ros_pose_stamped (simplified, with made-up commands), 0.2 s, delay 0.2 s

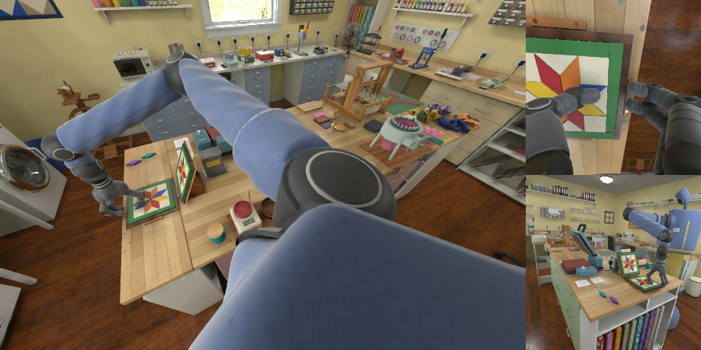R 822 -189 29, 1 0 -100, 59 81 1, 39, tips 0 -32 160, 15 30 162, -15 30 162. Base. Head -63 47. Camera 94 -77 717, 30 -61 -74, -89 -45 0
pose: {position: {x: 0.8216, y: -0.1889, z: 0.0287}, orientation: {x: 0.310, y: 0.951, z: 0.002, w: 0.004}}
gripper: {position: 0.0394}
thumb: {thumb_x: 0.0000, thumb_y: -0.0316, thumb_z: 0.1596}
index: {index_x: 0.0152, index_y: 0.0303, index_z: 0.1621}
middle: {middle_x: -0.0152, middle_y: 0.0304, middle_z: 0.1621}
base: {forward: 0.0000, left: 0.0000, turn_left: 0.000}
head: {pan: -1.107, tilt: 0.820}

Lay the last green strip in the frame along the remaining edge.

pose: {position: {x: 0.8088, y: -0.2019, z: 0.0825}, orientation: {x: 0.310, y: 0.951, z: 0.002, w: 0.004}}
gripper: {position: 0.0696}
thumb: {thumb_x: 0.0000, thumb_y: -0.0476, thumb_z: 0.1753}
index: {index_x: 0.0152, index_y: 0.0452, index_z: 0.1761}
middle: {middle_x: -0.0152, middle_y: 0.0455, middle_z: 0.1762}
base: {forward: 0.0000, left: -0.0001, turn_left: 0.000}
head: {pan: -1.104, tilt: 0.821}
